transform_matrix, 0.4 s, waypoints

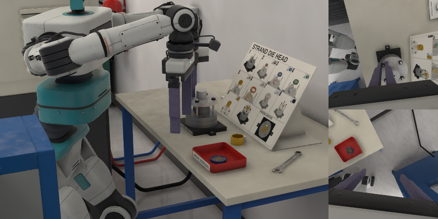R 479 -345 225, 0 0 -100, 0 -100 0, 128. L 392 202 120, 0 0 -100, 83 56 0, 12. Base. Camera 762 -1642 706, -23 92 -32, 97 24 -2
right matrix: 1.000 0.000 0.001 0.479 0.000 -1.000 0.000 -0.345 0.001 0.000 -1.000 0.225; gripper: 0.128
left matrix: -0.561 0.828 -0.002 0.392 0.828 0.561 0.000 0.202 0.001 -0.002 -1.000 0.120; gripper: 0.012
base: 0.000 0.000 0.000

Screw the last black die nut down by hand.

right matrix: 1.000 -0.001 0.000 0.479 -0.001 -1.000 0.000 -0.345 0.000 0.000 -1.000 0.225
left matrix: -0.564 0.826 -0.001 0.393 0.826 0.564 0.000 0.202 0.001 -0.001 -1.000 0.120; gripper: 0.027
